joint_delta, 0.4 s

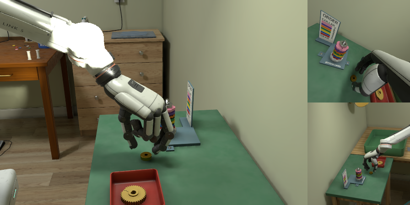R joints -8 -10 127 -47 43 49, 546 12 50, 0 0 -100, 89 -46 0, 41, tips 21 35 176, 34 98 178, 9 98 178, -14 57 94, -30 56 85. Torso joints 321. Base. Camera 393 -658 454, 24 89 -39, 97 -26 -1

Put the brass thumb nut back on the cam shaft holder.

R499503501495496508501t500500500i500500500m500500500r500500500l500500500 B500500500
